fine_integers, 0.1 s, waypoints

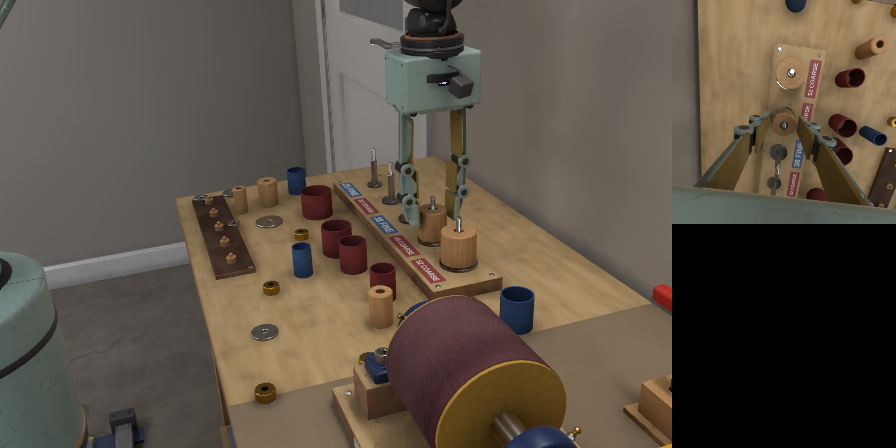R -26 -724 881, 0 0 -100, 0 100 0, 55. Base. Camera -930 -315 1300, 88 -24 -41, -29 -95 -6
-2577,-72436,88121,16,-31390,-60,5514,0,0,0

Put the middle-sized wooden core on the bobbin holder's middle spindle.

-1044,-71517,91981,1,-31414,4,5514,-46,-3,-1
